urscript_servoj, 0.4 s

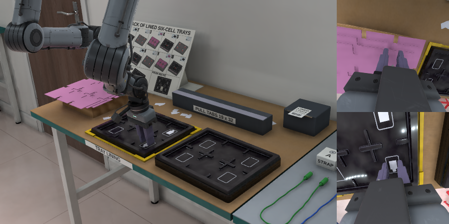R joints -37 8 -41 99 38 -51 5, 114 -85 22, 15 0 -99, 0 -100 0, 25. L joints -31 -10 17 114 -12 -69 -8, 268 299 101, 20 0 -98, 0 -100 0, 24. Torso joints 652. Base. Camera -727 -1087 732, 62 66 -42, 70 -71 -7
servoj([-0.6461, 0.1484, -0.7151, 1.7207, 0.6661, -0.8907, 0.0803]) # right
rq_move(188) # right
servoj([-0.5478, -0.1794, 0.2958, 1.9834, -0.2069, -1.2077, -0.1445]) # left
rq_move(189) # left
set_torso([0.652])
set_base([0.000, 0.000, 0.0000])

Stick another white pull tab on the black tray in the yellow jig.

servoj([-0.6483, 0.1484, -0.7077, 1.7234, 0.6521, -0.8973, 0.0853]) # right
rq_move(221) # right
servoj([-0.5487, -0.1785, 0.2946, 1.9838, -0.2056, -1.2076, -0.1443]) # left
